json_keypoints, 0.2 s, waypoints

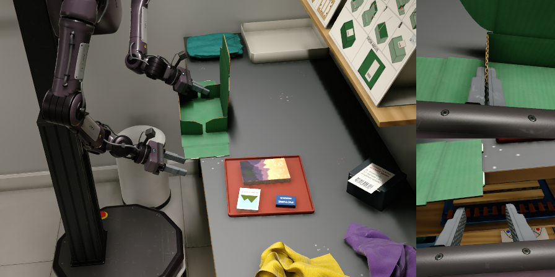R 278 -184 776, 89 0 -46, 0 -100 0, 54. L 386 172 840, 84 3 -54, 3 -100 -2, 2. Base. Camera 276 -1600 1870, 5 82 -57, 100 -9 -4
{"right": {"points": [171.4, -183.9, 831.3, 277.8, -147.0, 775.8, 277.7, -220.8, 775.8]}, "left": {"points": [285.4, 168.3, 904.9, 386.6, 161.2, 839.9, 386.0, 183.6, 840.4]}, "base": [0.0, 0.0, 0.000]}

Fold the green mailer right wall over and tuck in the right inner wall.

{"right": {"points": [191.6, -204.2, 879.1, 291.0, -152.4, 822.6, 298.8, -225.6, 817.4]}, "left": {"points": [283.9, 167.7, 897.2, 385.3, 162.6, 832.4, 384.8, 182.6, 833.1]}, "base": [-0.2, -0.3, 0.000]}
